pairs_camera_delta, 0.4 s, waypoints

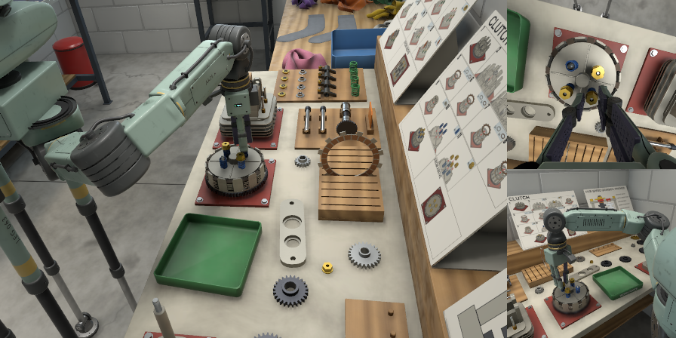R -25 -68 1036, 9 79 61, -7 -61 79, 23. Base. Camera 691, -9 -79 -61

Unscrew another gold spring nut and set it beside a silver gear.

position x=+0 y=+0 z=-1 rotation rx=+4.8 ry=+42.5 rz=+33.0 | base forward=+0 left=+0 turn_left=+0.0
